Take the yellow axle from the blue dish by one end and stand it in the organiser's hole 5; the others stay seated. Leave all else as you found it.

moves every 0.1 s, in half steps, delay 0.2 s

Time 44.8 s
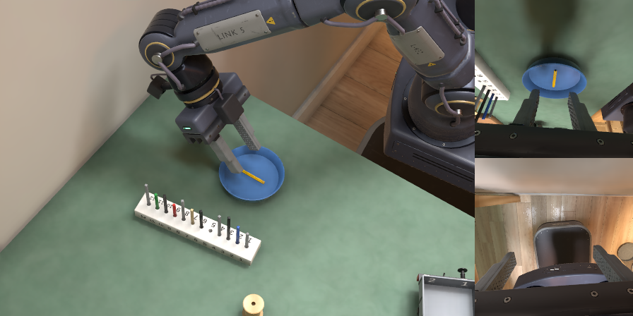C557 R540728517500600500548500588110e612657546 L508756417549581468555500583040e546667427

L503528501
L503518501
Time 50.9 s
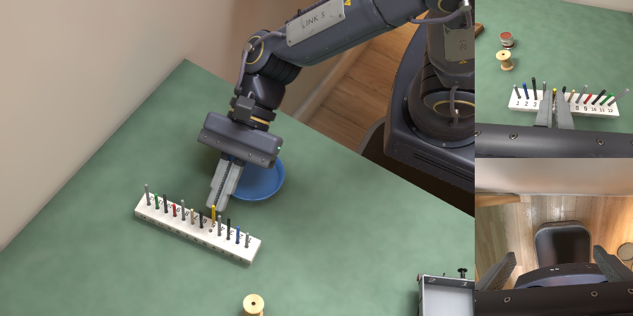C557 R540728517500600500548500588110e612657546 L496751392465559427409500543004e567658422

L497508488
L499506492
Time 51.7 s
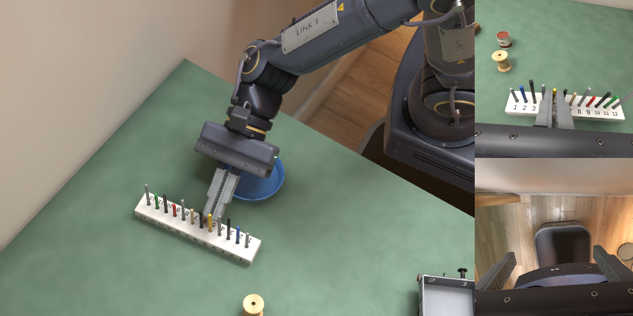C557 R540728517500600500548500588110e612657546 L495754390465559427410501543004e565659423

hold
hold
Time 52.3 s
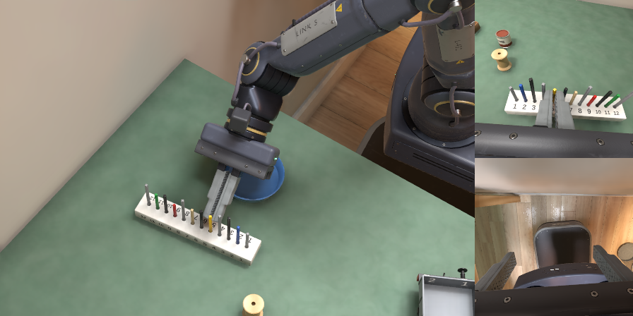C557 R540728517500600500548500588110e612657546 L495755390465559427410501543004e564659423

L503504501
hold
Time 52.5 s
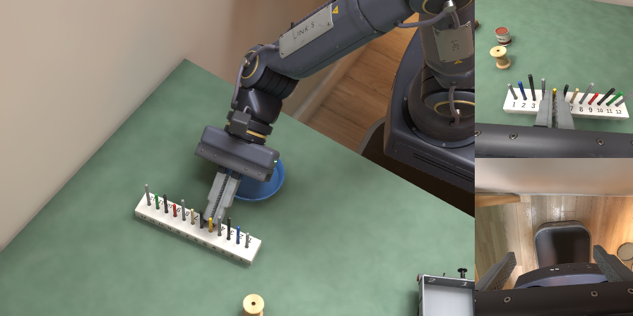C557 R540728517500600500548500588110e612657546 L495757390465559427410501543004e562660423

hold
hold
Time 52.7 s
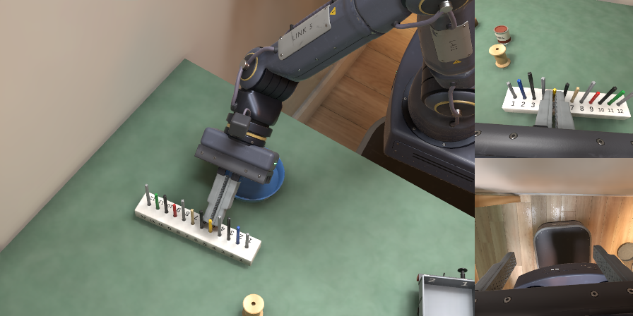C557 R540728517500600500548500588110e612657546 L495757390465559427410501543004e561660423

L503498501500500500510
L503498501500500500505
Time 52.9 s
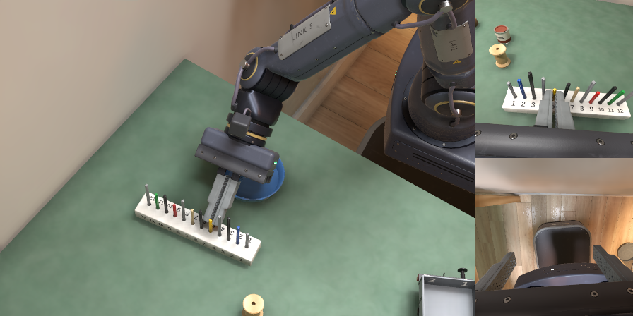C557 R540728517500600500548500588110e612657546 L495757390465559427410501543004e561660423

hold
L506498508
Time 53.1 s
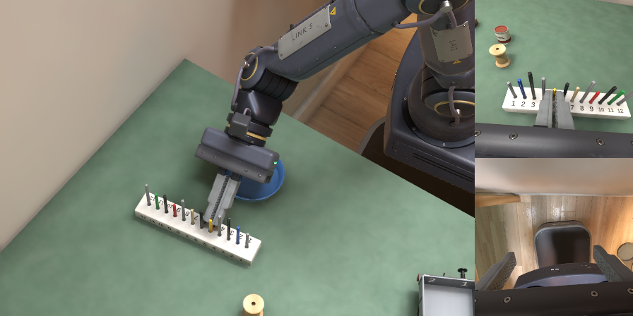C557 R540728517500600500548500588110e612657546 L495757390465559427410501543004e561660423

L510494518
L515484530
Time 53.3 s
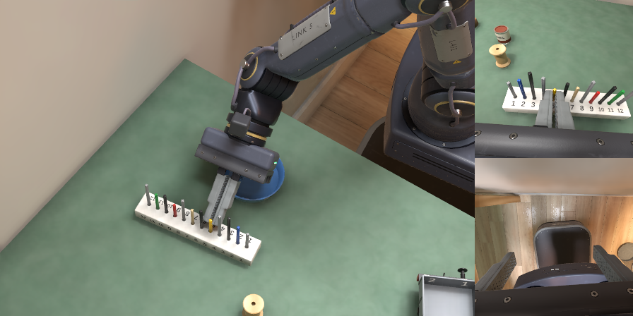C557 R540728517500600500548500588110e612657546 L495757390465559427410501543006e561660423

L521468539500500500533
L520442537
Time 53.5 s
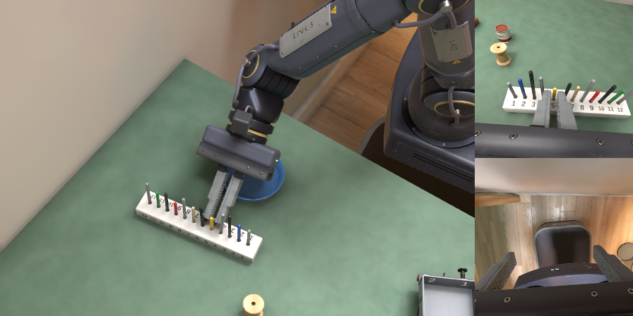C557 R540728517500600500548500588110e612657546 L496757392465559427410501543007e562660423

L514422529
L510424518
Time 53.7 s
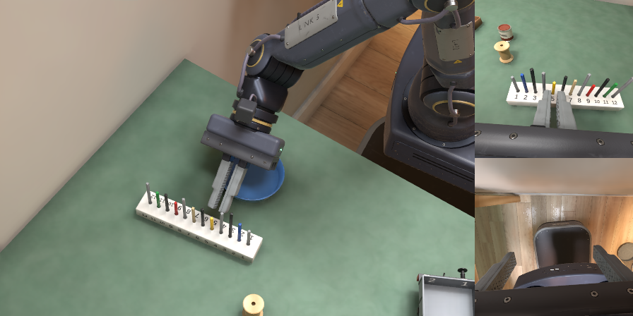C557 R540728517500600500548500588110e612657546 L498754396465559427410501543007e565659423

L507436510
L506462504
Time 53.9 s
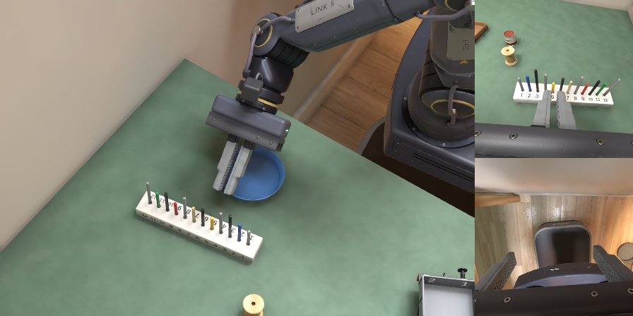C557 R540728517500600500548500588110e612657546 L499746399465559427410501544009e572657421

L503486501
hold
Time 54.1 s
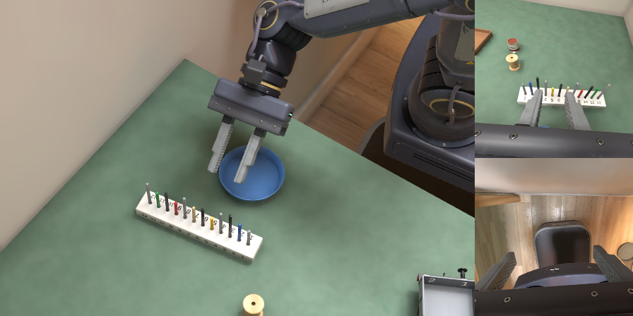C557 R540728517500600500548500588110e612657546 L500740400465559427410501544038e578657420

hold
hold
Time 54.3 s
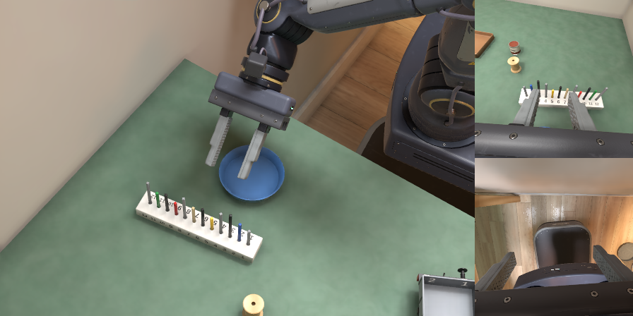C557 R540728517500600500548500588110e612657546 L500738400465559427410501544040e579657420

hold
hold
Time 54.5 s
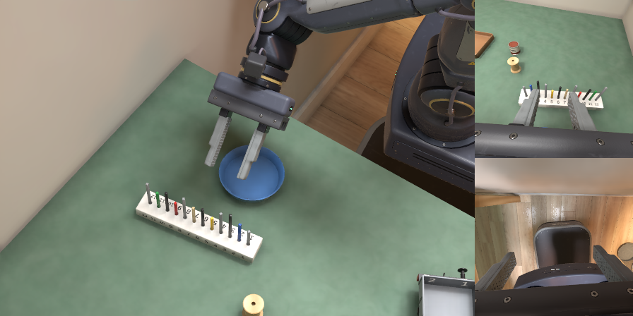C557 R540728517500600500548500588110e612657546 L500738400465559427410501543040e579657420

hold
hold
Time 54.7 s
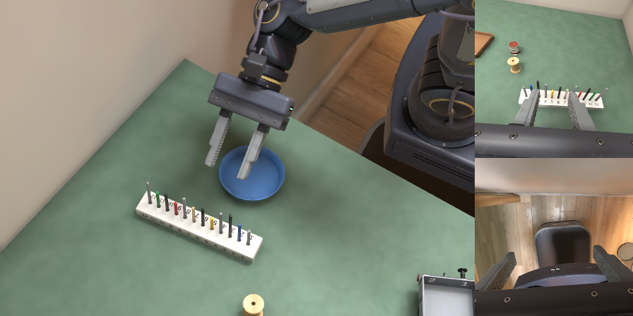C557 R540728517500600500548500588110e612657546 L500738400465559427410501543040e578657420

hold
hold
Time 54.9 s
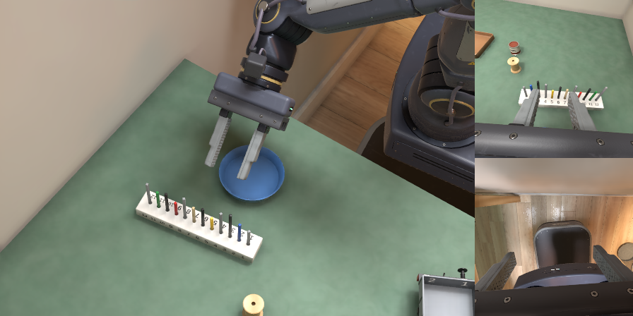C557 R540728517500600500548500588110e612657546 L500738400465559427410501543040e578657420

hold
hold
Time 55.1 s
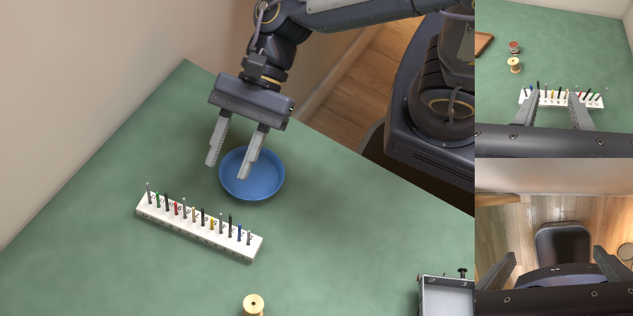C557 R540728517500600500548500588110e612657546 L500738400465559427410501543040e578657420

hold
hold
